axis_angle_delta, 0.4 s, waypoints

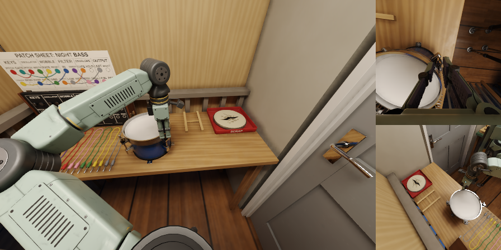R 646 -39 175, 0 0 -100, -100 8 0, 20. Head -16 39. Camera 238 -24 533, 75 -21 -63, -28 -96 0

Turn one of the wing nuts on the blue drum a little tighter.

position: 3.2 2.2 2.1; rotation: 0.00 0.00 1.00 10.3
